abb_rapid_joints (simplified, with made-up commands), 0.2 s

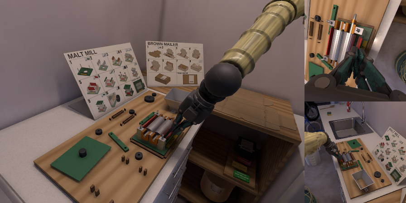R joints 135 37 48 130 -97 -62 0, 641 -134 1013, 42 -8 -91, -91 2 -42, 3. Torso joints 611. Base. Camera 519 312 1363, 40 -77 -50, -86 -50 9
MoveAbsJ [134.8,37.1,47.6,129.9,-96.9,-61.8,0.1], v10, fine, tool0;
g_MoveTo 3.1;
Set_torso [610.7];
Set_base [0.0,0.0,0.0];

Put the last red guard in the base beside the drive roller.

MoveAbsJ [134.3,36.8,47.2,130.0,-97.6,-61.6,1.2], v40, fine, tool0;
g_MoveTo 0.0;
Set_base [0.1,0.0,0.0];
